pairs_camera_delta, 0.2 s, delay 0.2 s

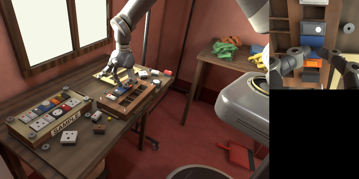R -59 -27 871, -5 83 56, -84 -33 42, 7, tips 0 -18 173, 30 122 160, 0 13 176, -30 124 157. Camera 566, 7 -82 -57

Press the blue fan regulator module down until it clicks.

position x=+0 y=+11 z=+7 rotation rx=+0.1 ry=-0.1 rz=+0.1 grip=+2 thumb thumb_x=+0 thumb_y=-5 thumb_z=+1 index index_x=+0 index_y=-1 index_z=+0 middle middle_x=+0 middle_y=+3 middle_z=+0 ring ring_x=+0 ring_y=-5 ring_z=+5
